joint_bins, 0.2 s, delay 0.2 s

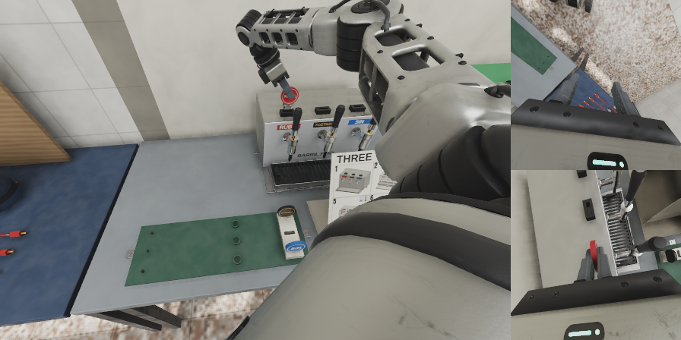R joints 100 48 -114 53 78 -103 -54, 479 -535 1042, -33 -46 -82, -82 57 0, 7. L joints 118 78 -89 121 110 -111 46, 320 329 1159, 1 0 -100, 0 100 0, 61. Torso joints 467. Base. Head -42 47. Camera 100 -53 1340, 51 -45 -73, -66 -75 0

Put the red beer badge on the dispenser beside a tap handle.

126 128 128 127 128 130 129 0 128 128 128 128 128 128 128 141 128 128 128 128 128 128
